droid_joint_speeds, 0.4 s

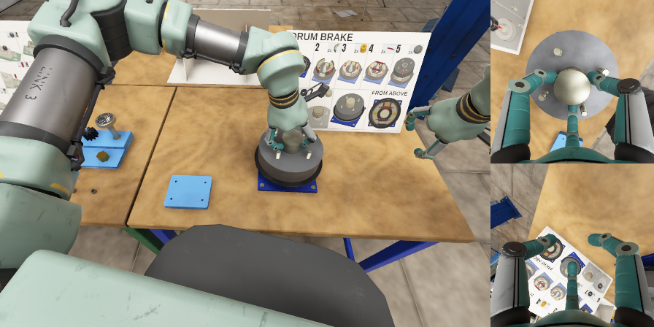R joints 86 58 -80 111 -145 103 93, 553 -327 165, 41 -9 -91, -26 94 -21, 56, tips 0 -36 146, 31 18 146, -31 18 147. L joints 103 18 -108 102 -109 69 -49, 506 -16 133, 17 -24 -95, -44 -89 15, 52, tips 0 34 146, 30 -17 146, -29 -16 145. Torso joints 398. Base. Head 13 54. Camera 98 14 564, 57 13 -81, 22 -97 0

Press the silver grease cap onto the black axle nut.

[0.00, 0.00, 0.00, 0.00, 0.00, 0.00, 0.00, 0.61, 0.000, 0.000, 0.000, 0.000, 0.000, 0.000, 0.000, 0.000, 0.000, 0.04, 0.00, 0.02, 0.00, 0.04, 0.03, -0.03, 0.59, 0.000, 0.074, 0.026, 0.078, -0.050, 0.038, -0.076, -0.046, 0.036, 0.000, 0.000, 0.000, 0.000, 0.00, 0.00]
